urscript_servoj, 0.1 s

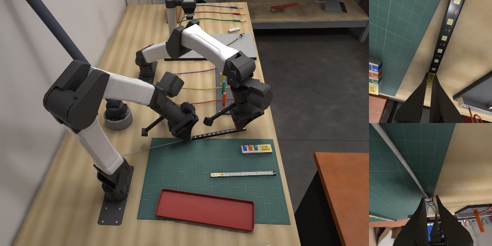R joints 57 -8 141 19 116 36, 258 -87 1, 60 12 -79, -25 97 -4, 21. L joints 43 59 40 73 105 58, 438 -42 -3, 27 10 -96, -27 96 2, 11. Camera 328 -707 720, -8 69 -72, 100 6 -5
servoj([0.9969, -0.1336, 2.4526, 0.3290, 2.0195, 0.6201]) # right
rq_move(185) # right
servoj([0.7507, 1.0328, 0.6904, 1.2776, 1.8305, 1.0072]) # left
rq_move(218) # left

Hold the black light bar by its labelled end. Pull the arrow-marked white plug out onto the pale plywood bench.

servoj([0.9969, -0.1336, 2.4549, 0.3180, 2.0196, 0.6201]) # right
rq_move(252) # left
